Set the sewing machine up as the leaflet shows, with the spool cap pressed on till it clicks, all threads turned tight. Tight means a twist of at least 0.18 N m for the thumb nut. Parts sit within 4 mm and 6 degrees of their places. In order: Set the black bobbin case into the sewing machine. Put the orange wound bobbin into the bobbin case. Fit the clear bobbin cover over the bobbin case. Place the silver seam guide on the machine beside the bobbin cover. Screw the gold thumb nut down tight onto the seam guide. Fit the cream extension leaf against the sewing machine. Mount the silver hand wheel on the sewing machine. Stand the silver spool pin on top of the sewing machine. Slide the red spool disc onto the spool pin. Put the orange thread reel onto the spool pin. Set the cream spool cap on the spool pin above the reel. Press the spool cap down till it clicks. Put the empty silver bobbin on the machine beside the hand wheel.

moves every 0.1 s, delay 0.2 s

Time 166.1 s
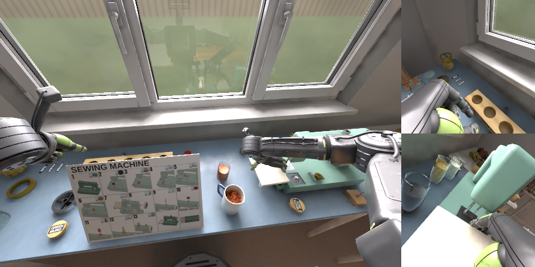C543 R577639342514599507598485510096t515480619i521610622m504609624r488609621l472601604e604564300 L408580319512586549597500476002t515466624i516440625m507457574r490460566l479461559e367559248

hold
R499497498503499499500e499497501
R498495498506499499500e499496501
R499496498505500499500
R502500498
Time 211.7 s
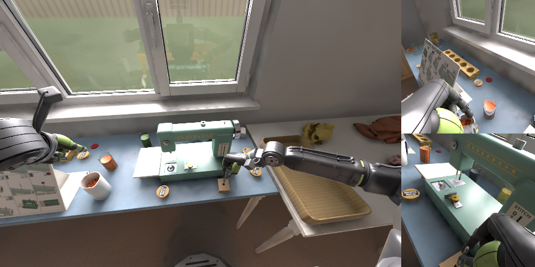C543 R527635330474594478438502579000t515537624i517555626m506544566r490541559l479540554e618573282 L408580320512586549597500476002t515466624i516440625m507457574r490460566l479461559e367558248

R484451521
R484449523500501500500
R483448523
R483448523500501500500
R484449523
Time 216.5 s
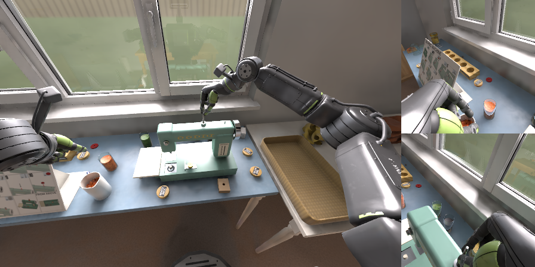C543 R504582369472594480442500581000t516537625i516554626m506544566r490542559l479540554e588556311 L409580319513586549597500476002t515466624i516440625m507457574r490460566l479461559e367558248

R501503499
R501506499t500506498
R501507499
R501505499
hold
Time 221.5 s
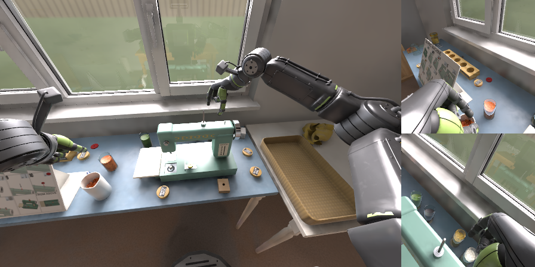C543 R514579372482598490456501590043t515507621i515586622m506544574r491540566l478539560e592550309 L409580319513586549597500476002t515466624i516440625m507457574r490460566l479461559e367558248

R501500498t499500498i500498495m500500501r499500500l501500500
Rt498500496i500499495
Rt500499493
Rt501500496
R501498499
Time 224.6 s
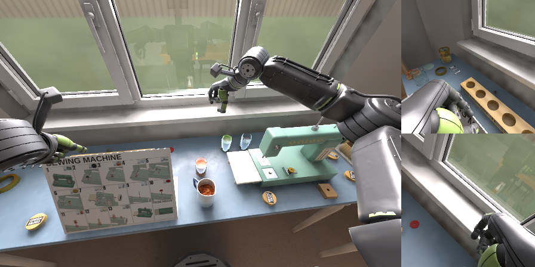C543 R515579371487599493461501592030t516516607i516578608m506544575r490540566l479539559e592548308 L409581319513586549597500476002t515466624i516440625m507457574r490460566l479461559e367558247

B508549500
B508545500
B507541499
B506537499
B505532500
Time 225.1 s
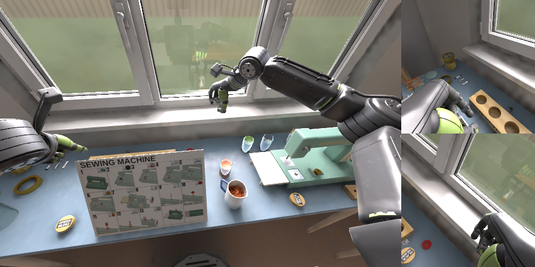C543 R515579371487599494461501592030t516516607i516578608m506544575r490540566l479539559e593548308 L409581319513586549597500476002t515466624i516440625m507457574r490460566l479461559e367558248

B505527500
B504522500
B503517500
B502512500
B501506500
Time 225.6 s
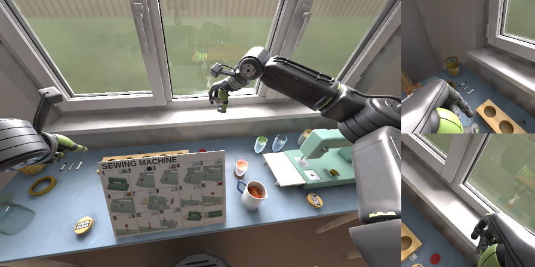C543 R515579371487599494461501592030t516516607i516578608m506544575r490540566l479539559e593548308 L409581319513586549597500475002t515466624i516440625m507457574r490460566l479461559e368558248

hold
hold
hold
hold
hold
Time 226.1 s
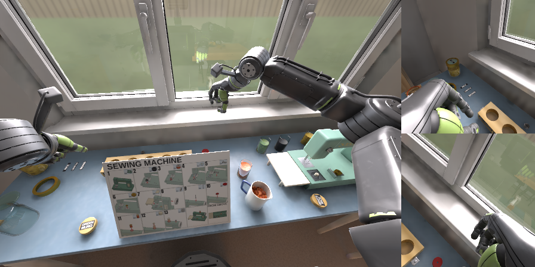C543 R515579371487599493461501592030t516516607i516578608m506544575r490540566l479539559e593548308 L409580319513586549597500475002t515466624i516440625m507457574r490460566l479461559e367558248

hold
hold
hold
hold
R499510496
R497522494
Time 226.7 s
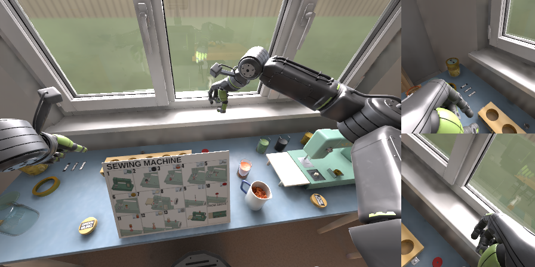C543 R514579371487599493461501592030t516516607i516578608m506544575r490540566l479539559e592548308 L409580320513586549597500476002t515466624i516440625m507457574r490460566l479461559e367558248

R495535494
R495544496
R496552502
R496555508e495523502
R497557512500499500500e490523504
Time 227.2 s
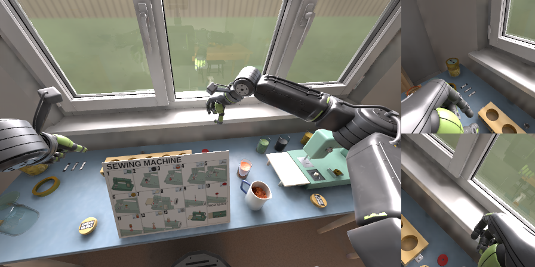C543 R512594369487599493461501592030t516516607i516578608m506544575r490540566l479539559e593555308 L409580320513586549597500476002t515466624i516440625m507457574r490460566l479461559e367558248

R498557516e487526504
R499557517e484528504
R499556517e481527504
R499552516500500500500e480524503
R499546514
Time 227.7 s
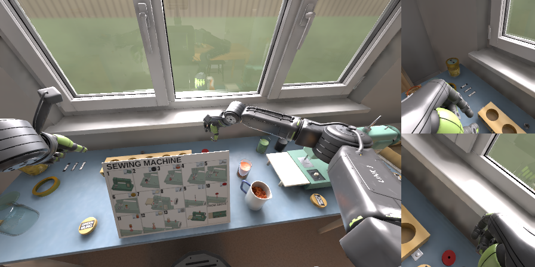C543 R511626376487599493459502591030t516516607i516578608m506544575r490540566l479539560e587569310 L409580320513586549597500476002t515466624i516440625m507457574r490460566l479461559e367558248

R499535511
R499524507
R500512503
hold
hold
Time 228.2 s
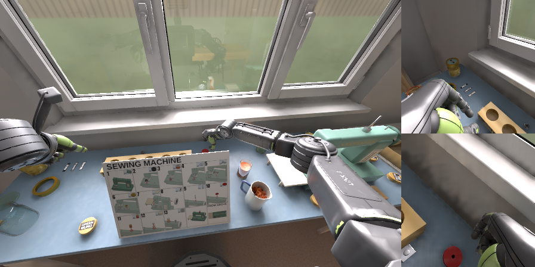C543 R510649383488599492459502591030t516516607i516578608m506544575r490540566l479539560e577580311 L409580319513586549597500476002t515466624i516440625m507457574r490460566l479461559e367558247

hold
R499508500
R498518501
R497522500
R498520499
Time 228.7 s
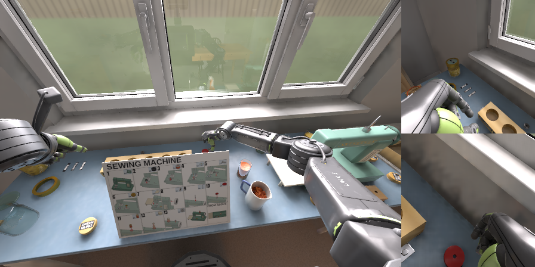C543 R509653383488599492459502591030t516516607i516578608m506544575r490540566l479539560e576581311 L409580319513586549597500476002t515466624i516440625m507457574r490460566l479461559e367558248

R498518498
R499516498
R499508498
hold
R501500499
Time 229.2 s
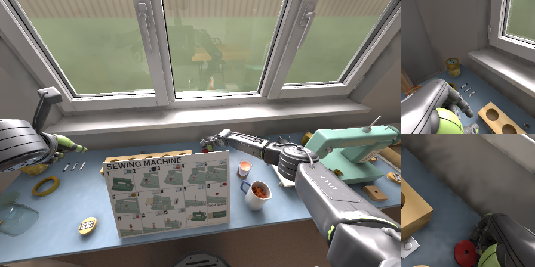C543 R508663383488599492459502591030t516516607i516578608m506544575r490540566l479539560e571587310 L409580319513586549597500476002t515466624i516440625m507457574r490460566l479461559e367558248

hold
Rt500504500i500495500
Rt500505499
R501499499i500495500
Rt501504500i501495500
Ri501495500
Rt500499500i500499500
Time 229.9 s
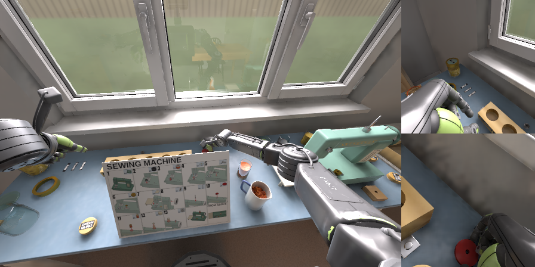C543 R508663383488599492459502591024t516520606i516573608m506544575r490540566l479539560e570588310 L409581320513586549597500476002t515466624i516440625m507457574r490460566l479461559e367558248

Rt499501499i500498499m500500498r500501499l500500499
Rt499503499i500497498m500500497r500500497l500500497
Rt500503499m500500497
Rt501504499i501495499m500500497r500500497
Rt501504499m500500497r500500497l501501498
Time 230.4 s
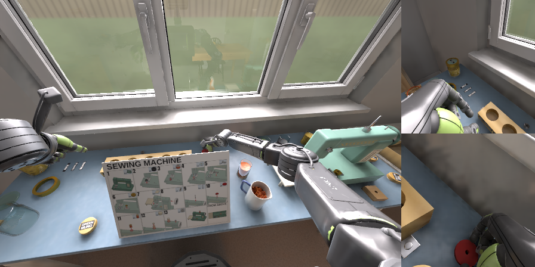C543 R508663383488599493459502591022t516521606i517571607m506544573r490540565l479539558e571588310 L409580319513586549597500475002t515466624i516440625m507457574r490460566l479461559e367558248

Rt500504499m500500497l501501498
Rt499502499i500497499m500500497r500500497l501501498
Rm500500497r500501498l500501498
Rl500500499
Rm500499500r500501500
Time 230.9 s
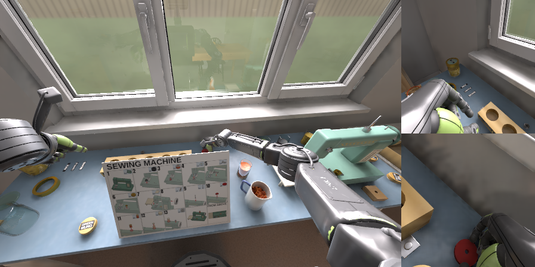C543 R508663383488599493459502591021t517521607i517571608m506544568r490540561l479540555e570588310 L409580319513586549597500476002t515466624i516440625m507457574r490460566l479461559e367558248

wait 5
Rt499503499i501495499m500501500
R501498499m500501499r500501499l500500499
R502492499m500501498r500501498l500501499
R503485500t500504499i501494498m500500497l500501498
R503482500t500504499m500500498r500501498e507489502
R504480500e508488502
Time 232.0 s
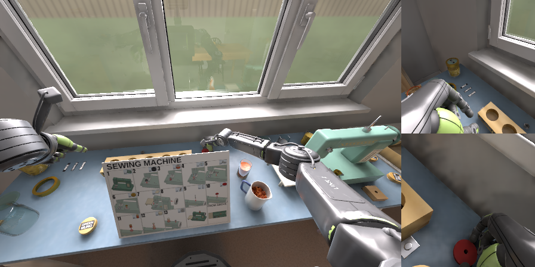C543 R508661383488599493459502591021t517522606i517571608m506544566r490542559l478541553e571587310 L409581319513586549597500476002t515466624i516440625m507457574r490460566l479461559e367558247

R507474500e511486502
R513468500
R525463497
R538461495
R545460494m500501499
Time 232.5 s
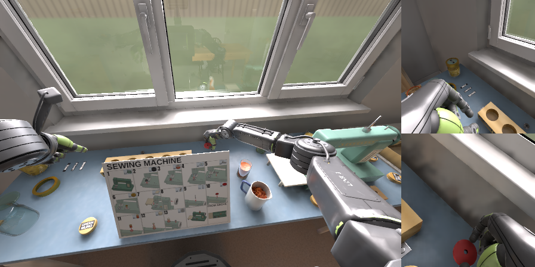C543 R513647383488599493459502591021t517522607i517571608m506544565r490542557l478541552e578580311 L409581319513586549597500475002t515466624i516440625m507457574r490460566l479461559e367558247

R546460493500501501500t500506498i501493498r500501499l500500499
R545460493t500507498e534478484
R545460493t500508497i501491497m500500499
R545459493499500500500
R545459493499501499500t500510497i502489496
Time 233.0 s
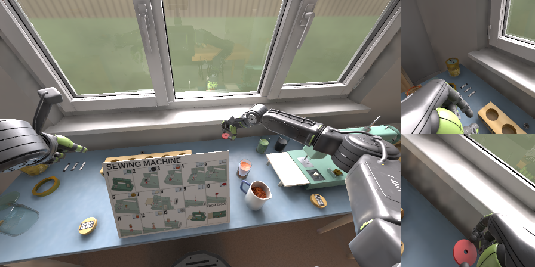C543 R536626381487599493460501592021t517522607i517571608m506545564r490543556l478541551e598569303 L408581319513586549597500475002t515466624i516440625m507457574r490460566l479461559e367558247

R545460493
R545460494t500508497i502491496
R546459494t500507497i501492497
R545459493500501500500t499504498i500495498r499500499
R545459493
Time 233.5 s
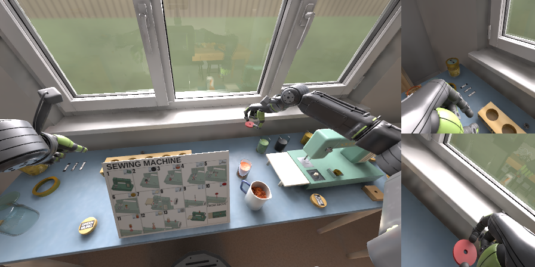C543 R561604377487599493461502592021t517522607i517571608m506545563r490543556l478541551e612561292 L408581320513586549597500475002t515466624i516440625m507457574r490460566l479461559e367558248

R544460493t500504498e508486489 Le500501501
R541463494499501500500r500500501e505486493
R537467495e503490494
R528473496m500500501l501500501e501492497
R519481497
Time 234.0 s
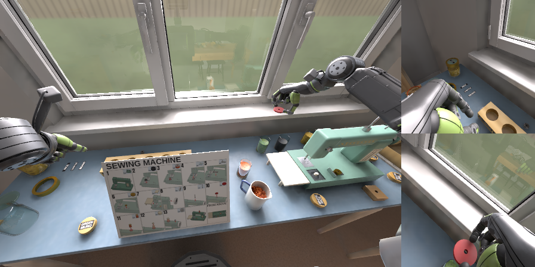C543 R585583374486599492463502593021t517522607i517571608m506545563r490543556l478541551e618553285 L408580320512586549597500476002t515466624i516440625m507457574r490460566l479461559e366558248

R510491498
R502496498
hold
hold
R500499499
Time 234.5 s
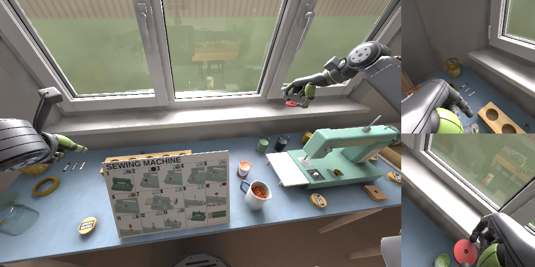C543 R592576373486599492463503593021t517522607i517571608m506545564r490543557l478541552e618551284 L408580320512586549597500475002t515466624i516440625m507457574r490460566l479461559e366558248

hold
B499498500
B498492500
B496482500
B494473500
B492465500
B490457500
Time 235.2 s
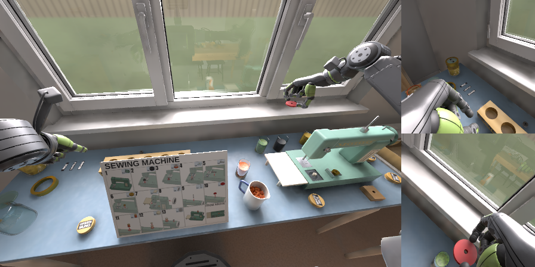C543 R593576373487599492463503593021t517522607i517571608m506545564r490543557l478541552e620551284 L409581320513586549597499475002t515466624i516440625m507457574r490460566l479461559e368558248

B488451500
B487447500
B487443500
B487440500
B486440500
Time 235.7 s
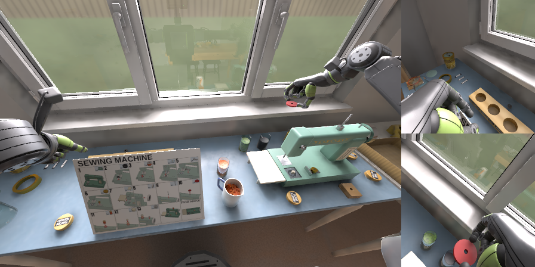C543 R592576373487599492463503593021t517522607i517571608m506545564r490543557l478541552e619551284 L409580320513586549597500475002t515466624i516440625m507457574r490460566l479461559e367558248

B485440500
B486442500
B487445500
B489450500
B490456500
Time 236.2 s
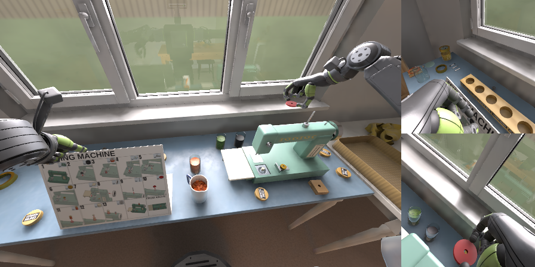C543 R592577373486599492463503593021t517522607i517571608m506545564r490543557l478541552e618551284 L408580320512586549597500476002t515466624i516440625m507457574r490460566l479461559e366558248

B491463500
B493471500
B495479500
B497488500
hold
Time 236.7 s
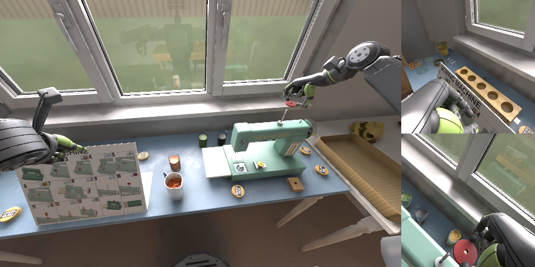C543 R591577373486599492463503593021t517522607i517571608m506545564r490543557l478541552e617551284 L408580320512586549597500476002t515466624i516440625m507457574r490460566l479461559e365558247

hold
R489499493500500501500 B500500500
R482501488
R483502487500500502500
R485502489
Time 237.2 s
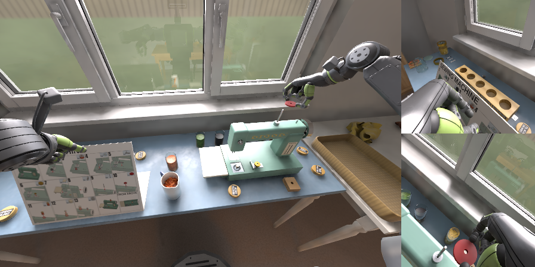C543 R590576372486599492463503593021t517522607i517571608m506545564r490543557l478541552e619551283 L408581320513586549597500476002t515466624i516440625m507457574r490460566l479461559e367558247

R490504495500500501500
R496505500
R498503501
R499500500
Rt499504499i501494498
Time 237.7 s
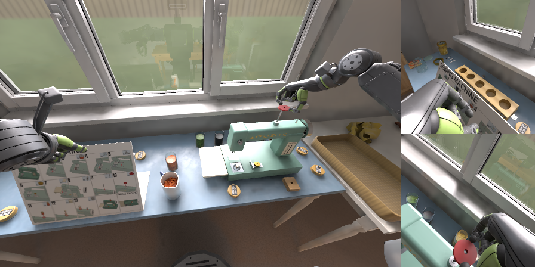C543 R584579369484598492463502593021t517522607i517571608m506545564r490543557l478541552e620553281 L408580320512586549597500476002t515466624i516440625m507457574r490460566l479461559e366558248

hold
hold
hold
hold
R499499499
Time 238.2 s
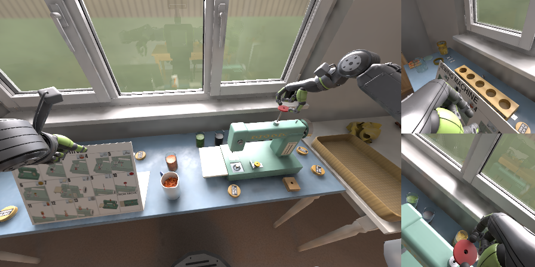C543 R583579369484598492463502593021t516522607i517571608m506545564r490543557l478541552e620553281 L408580320512586549597500476002t515466624i516440625m507457574r490460566l479461559e367558248

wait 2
R499498499
hold
R500499499501500501500
R501501500
R501502501
R500502501
R500501500
R500501500
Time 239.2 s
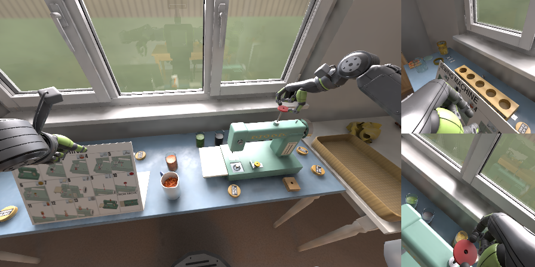C543 R583580370483598493463501593021t516522607i517571608m506545564r490543557l478541552e620553281 L408580320512586549597500476002t515466624i516440625m507457574r490460566l479461559e366558248

hold
R500500499
R500501499
R500502499
hold
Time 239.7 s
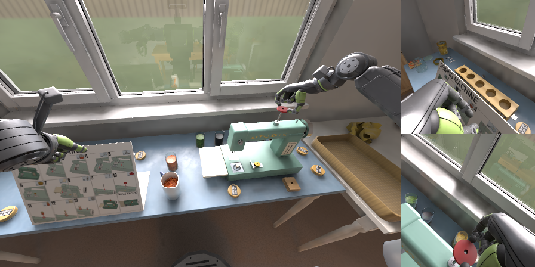C543 R584581370483598493463501593021t516522607i517571608m506545564r490543557l478541552e620553281 L408580320512586549597500476002t515466624i516440625m507457574r490460566l479461559e367558248

hold
hold
R500505499
R500512499
R500516499
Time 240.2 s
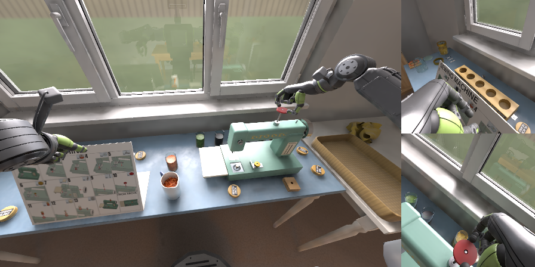C543 R584582370483598493463501593021t516522607i517571608m506545564r490543557l478541552e620554281 L408580320512586549597500476002t515466624i516440625m507457574r490460566l479461559e367558248

R499517499
R499517499
R500515498
R500512499
R500510499
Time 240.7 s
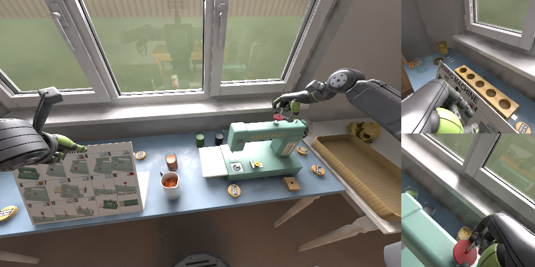C543 R583592370483598492463501593021t516522607i517571608m506545564r490543557l478541552e621556280 L408580320512586549597500476002t515466624i516440625m507457574r490460566l479461559e367558248

R500507499
R500504499
R499501499
Rt500504498
Rt500505498i501493498m500500499r500500499
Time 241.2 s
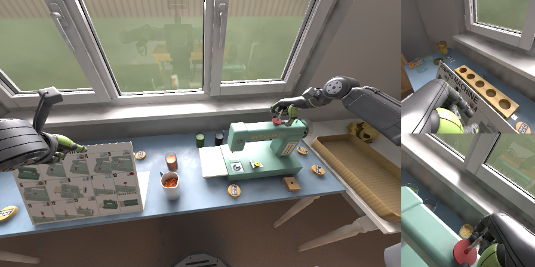C543 R584596370483598493463501593021t516522607i517571608m506545564r490543557l478541552e621558279 L408580320512586549597500476002t515466624i516440625m507457574r490460566l479461559e367558248

Rt500506497i501492497l500500499
Rt500505498i501494498
Rt500502499i500498499l500501500
R500499499t500499500i500501500m500500501r500500501l500500501
Rt499496500i499503500
Rt498494501i499505500
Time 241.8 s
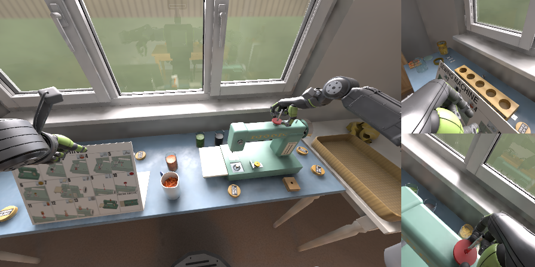C543 R584596370483598493463501593021t516522607i517571608m506545563r490543556l478542551e621558280 L408580320512586549597500476002t515466624i516440625m507457574r490460566l479461559e367558248

R499498499t499496500i499506500m500499505r500500502l500500502
Ri500503500m500500506r500497504l501498505
R500494499t501500500m500500506r500498504l501499503
R501490499t501500500m500500505l501498504
R504490500m500499504r500500502l501499503
